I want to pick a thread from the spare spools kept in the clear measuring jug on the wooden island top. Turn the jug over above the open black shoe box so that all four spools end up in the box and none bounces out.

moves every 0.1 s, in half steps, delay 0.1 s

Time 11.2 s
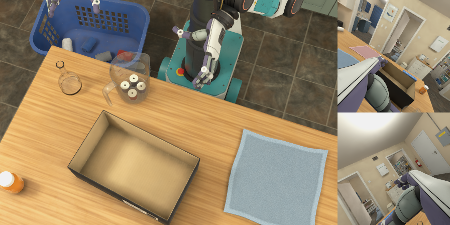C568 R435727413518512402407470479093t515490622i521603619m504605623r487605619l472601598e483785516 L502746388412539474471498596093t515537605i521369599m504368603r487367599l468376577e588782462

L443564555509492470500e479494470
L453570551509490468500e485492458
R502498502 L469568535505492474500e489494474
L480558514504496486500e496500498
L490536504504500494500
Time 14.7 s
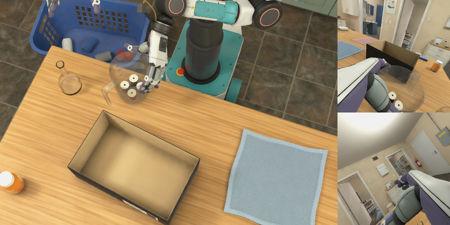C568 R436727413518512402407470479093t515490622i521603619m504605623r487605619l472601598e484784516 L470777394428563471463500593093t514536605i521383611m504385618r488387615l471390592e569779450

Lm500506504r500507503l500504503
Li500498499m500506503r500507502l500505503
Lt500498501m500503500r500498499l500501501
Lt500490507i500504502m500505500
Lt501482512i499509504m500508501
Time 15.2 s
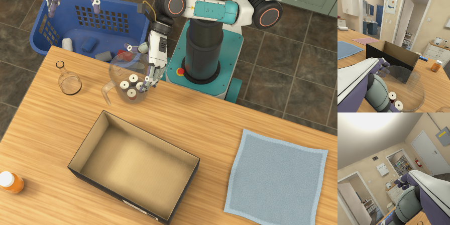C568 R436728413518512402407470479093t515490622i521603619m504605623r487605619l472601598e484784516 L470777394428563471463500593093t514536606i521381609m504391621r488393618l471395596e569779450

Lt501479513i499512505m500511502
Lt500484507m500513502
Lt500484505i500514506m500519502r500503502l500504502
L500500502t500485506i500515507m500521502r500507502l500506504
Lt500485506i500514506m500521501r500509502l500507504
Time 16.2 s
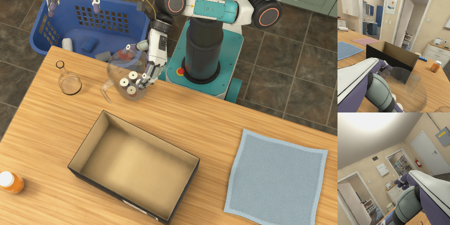C568 R435727413518512402407470479093t515490622i521603619m504605623r487605619l472601598e484784516 L470775394428563471463500593093t515518619i522392616m504397623r487401619l472403601e569779450

L504422488e477484465
L506428480e479484466
L507446478t498484503m501523500r501505501e489480462
L506466486e499484468
hold
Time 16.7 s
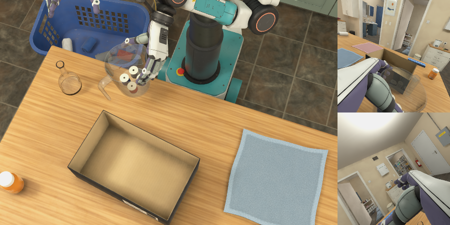C568 R435727413519512403407470479093t515490622i521603619m504605623r487605619l472601598e483784516 L471759390428563471462500593093t515518620i522393616m503397623r487402620l472403601e564775442

L500498500i499515504m501524500r500506501
hold
L500496500
L504484488498500498500
L509466474496500496500
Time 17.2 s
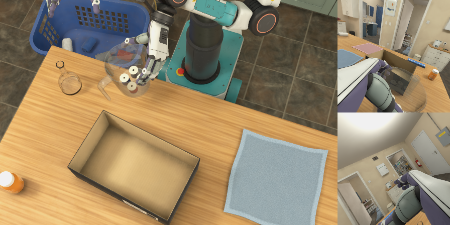C568 R435727413518512402407470479093t515490622i521603619m504605623r487605619l472601598e483785516 L471758389428563471463500593093t515518620i521393616m503397623r487402620l472403601e564774440

L515448452492500490500m502525500r501507501
L518438434486500482500
L522440421481500474500e500450428
L524446415475500469500e510446428
L524458411471500465500e515448438
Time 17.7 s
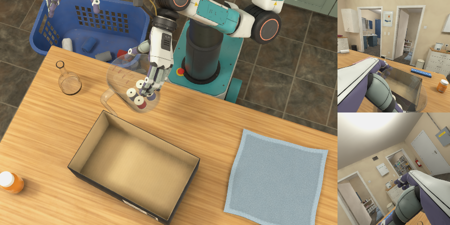C568 R435728413518512402407470479093t515490622i521603619m504605623r487605619l472601598e483785516 L476744372439570462464518592093t516518620i521393616m504398623r487403620l472403601e563766427

L522470413469500463500e519452448
L518486418469500461500e519458456
L514500424469500461500e517464466
L510516430469500461500e515472476
L507528438467500461500e512480482
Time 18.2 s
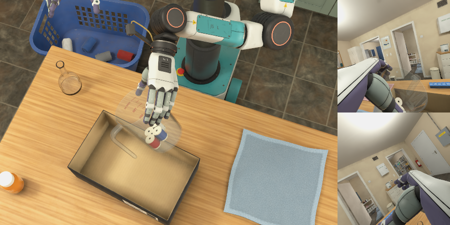C568 R435727413518512402407470479093t515490622i521603619m504605623r487605619l472601598e483785516 L482740348466573441478554581093t516518620i521393616m504398623r487403620l472403601e567753413

L503536448467500461500e506486488
L499540454469500461500e498490492
R500498500 L493544460469500461500e492492496
R500500500 L489544466469502463500t495484503i501514504m501524500r501507501e484494498
L487536478471502465500e482494498
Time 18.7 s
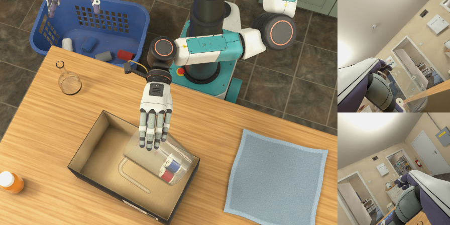C568 R436727413518512402407470479093t515490622i521603619m504605623r487605619l472601598e484785516 L483751333492560421504580560093t517518620i521393616m504398623r487403620l472403601e568749410

R500500502 L488532488473500465500
L486528494475500469500
L486524496477500473500
L488518502479500474500
L488514506481500476500
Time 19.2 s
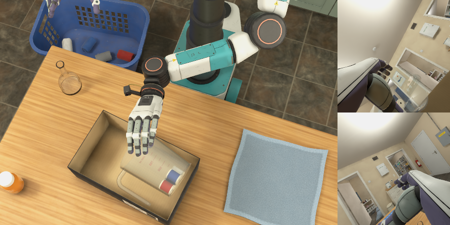C568 R435728413518512402407470479093t515490622i521603619m504605623r487605619l472601598e483785516 L479759329507540408530587540093t517518620i521393617m504398623r488404620l472403601e562748410

L488514510483500476500
L486512512483500476500
L486508512481500478500
L484506512481500478500
L484504512483500478500t493484503i501513504
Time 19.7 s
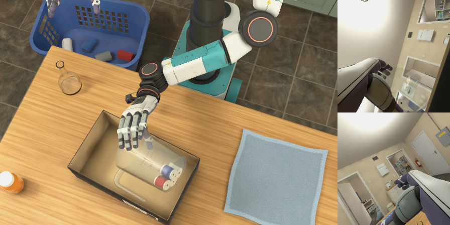C568 R436728413518512402407470479093t515490622i521603619m504605623r487605619l472601598e484785516 L476762332514521403549584525093t517518620i521393617m504398623r488404620l472403601e557749412

L486502512483500478500
L486500512483500478500
L486498512483500478500
L486494512481500476500e490490496
L486494512481500476500
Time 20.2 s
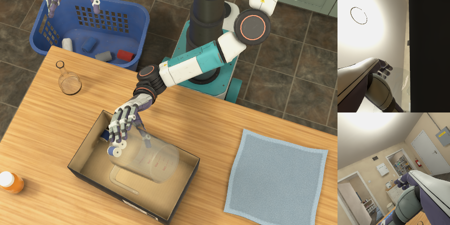C568 R435728413518512403407470479093t515490622i521603619m504605623r487605619l472601598e483785516 L472762335516502401565575512093t517518620i522393617m504398623r488404620l472403601e553748413

L486488514479500474500
L486488514479500472500
L488488508481500476500
L492488504484500480500
L496490504490500488500
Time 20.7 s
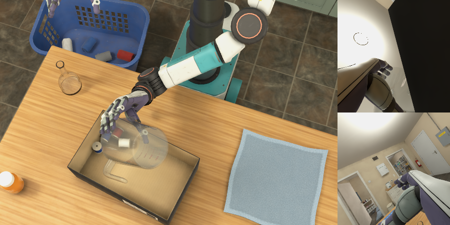C568 R435728413518512403407470479093t515490622i521603619m504605623r487605619l472601598e484784516 L468758338514480403581559500093t517518620i522393617m504398623r488404620l472403601e551746412

hold
R500498502
hold
L498500504
hold
L502500500502500502500
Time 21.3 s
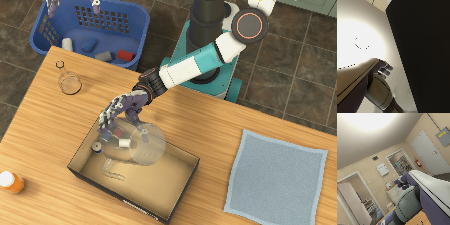C568 R436727413518512403407470479093t515490622i521603619m504605623r487605619l472601598e483784516 L467757338513477404583556498093t517518620i522393617m504398623r488404620l472403601e552746412

L508504494508500512500
L514510490517500522500t494484503i500512503
L518512488525500533500
L524510483531500541500
L528504479535500543500
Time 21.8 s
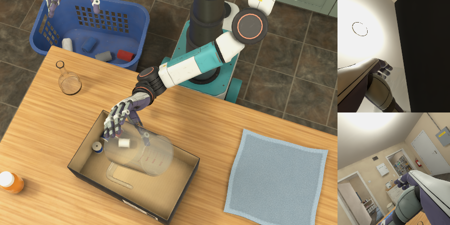C568 R435727413518512402407470479093t515490622i521603619m504605623r487605619l472601598e483784516 L471761336516496401570571508093t517518620i522393616m504398623r488404620l472403601e552747413

L531496477535500543500e526500491
L531488477533500543500e530498487
L530480481533500543500e532500489
L528472487533500543500e534500491
L526462495533500543500e534500493
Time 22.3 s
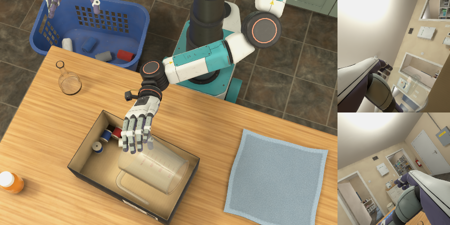C568 R436727413519512403407470478093t515490622i521603619m504605623r487605619l472601598e483785516 L479760330510535407535586536093t517518620i522393616m504398623r488404620l472403601e559748411

L522462505533500543500e532502495
L514458516533500543500e526504497
L511452528533500543500e520506500
L507450538533500543500e514508504
L503450548533500543500e506510506
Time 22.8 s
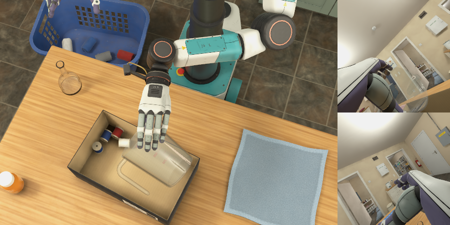C568 R435727413518512402407470479093t515490622i521603619m504605623r487605619l472601598e483785516 L482749334488563424500577564093t517518620i522393616m504398623r488404620l472403601e567749410

L501452556533500543500e498512510
L498458564533498543500i501510503e490518514
L492468572533498543500e482522520
L484484582533500543500e477532531
L480500589533500541500e475540541
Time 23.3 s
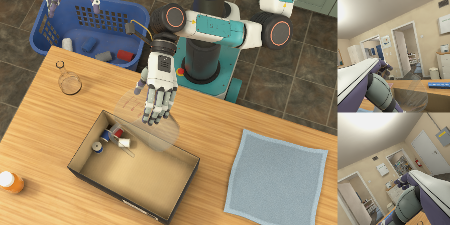C568 R435727413518512402407470479093t515490622i521603619m504605623r487605619l472601598e483785516 L480739353458574447473546585093t516518620i522393616m504398623r488403620l472403601e566753413

L476518591531500539500e477546551
L474530589529500537500e481548558
L474544587525500533500e488550564
L476556581521500526500e496548566
L478566575514500520500e504544564
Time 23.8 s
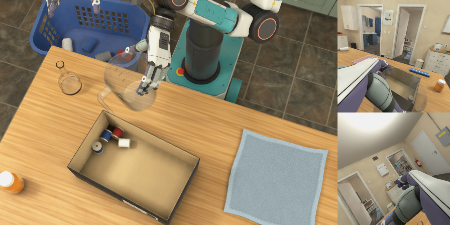C568 R435727413518512403407470479093t515490622i521603619m504605623r487605619l472601598e483784516 L473747378433566466463509592093t516518620i522393616m504398623r488403620l472403601e561766428

L480572565508500514500e511538560
L483578552506500506500e517532552
L489576536e519524540
L496564518e521516526
L500548508t497484503i500509503
